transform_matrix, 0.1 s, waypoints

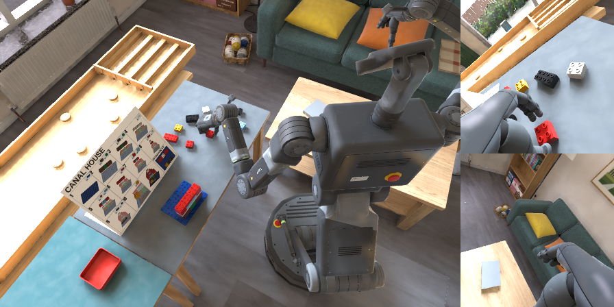R 453 -183 421, 0 0 -100, 100 0 0, 96, tips 15 -12 123, 21 106 124, 4 106 125, -13 107 122, -28 104 102. L 353 515 34, 0 0 -100, -42 -91 0, 43, tips 15 -18 124, 23 -76 125, 7 -76 125, -10 -40 66, -21 -39 60. Base. Camera -509 416 1207, 53 1 -85, -5 -100 -4
right matrix: 0.000 1.000 0.000 0.453 1.000 0.000 0.003 -0.183 0.003 0.000 -1.000 0.421; gripper: 0.096; thumb: 0.015 -0.012 0.123; index: 0.021 0.106 0.124; middle: 0.004 0.106 0.125; ring: -0.013 0.107 0.122; little: -0.028 0.104 0.102
left matrix: 0.905 -0.425 0.002 0.353 -0.425 -0.905 -0.002 0.515 0.003 0.001 -1.000 0.034; gripper: 0.043; thumb: 0.015 -0.018 0.124; index: 0.023 -0.076 0.125; middle: 0.007 -0.076 0.125; ring: -0.010 -0.040 0.066; little: -0.021 -0.039 0.060
base: 0.000 0.000 0.000

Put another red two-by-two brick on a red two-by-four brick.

right matrix: 0.001 1.000 -0.001 0.453 1.000 -0.001 0.000 -0.182 0.000 -0.001 -1.000 0.421
left matrix: 0.901 -0.433 0.003 0.352 -0.433 -0.901 -0.003 0.515 0.004 0.001 -1.000 0.023; gripper: 0.044; index: 0.024 -0.075 0.125; middle: 0.006 -0.076 0.125; ring: -0.010 -0.040 0.065
